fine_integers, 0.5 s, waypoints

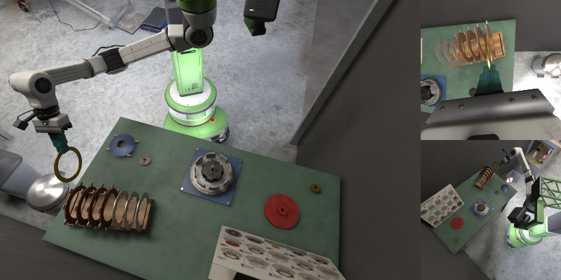R 652 -554 279, 51 -8 -86, -34 -93 -12, 3. Base. Camera 1136 -158 970, -49 13 -86, 24 97 1
65233,-55368,27905,-29528,5694,-8321,254,0,0,0

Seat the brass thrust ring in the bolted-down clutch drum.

65893,-41313,26749,-24656,6938,-6252,21,-2,-5,-5
